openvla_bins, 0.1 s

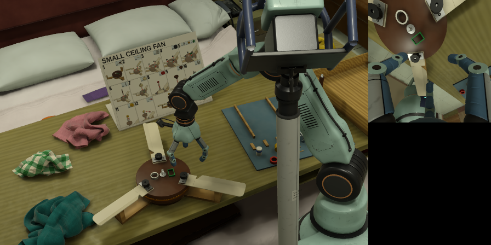R 12 107 1630, 5 75 66, 78 -44 44, 89, tips 0 -58 147, 43 25 147, -43 25 147. Base. Camera 1290, -6 -76 -65

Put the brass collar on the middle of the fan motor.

143 119 132 127 128 127 127 128 130 128 126 127 125 130 127 125 128 128 128
